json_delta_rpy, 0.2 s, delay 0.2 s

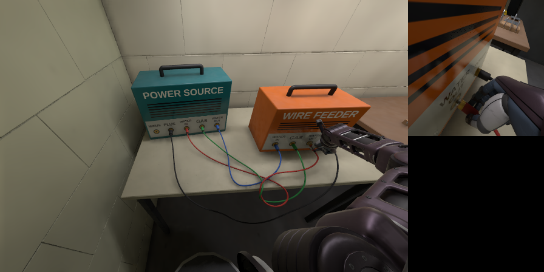R 315 -721 859, 41 3 -91, -32 -93 -17, 10, tips 12 27 104, 20 50 106, 5 50 105, -9 36 47, -18 35 43. Base. Head -24 43. Camera 124 -37 1366, 67 -30 -68, -41 -91 0

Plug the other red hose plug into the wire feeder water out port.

{"arm": {"position": {"x": -0.7, "y": 0.0, "z": 3.8}, "grip": 0.00}}
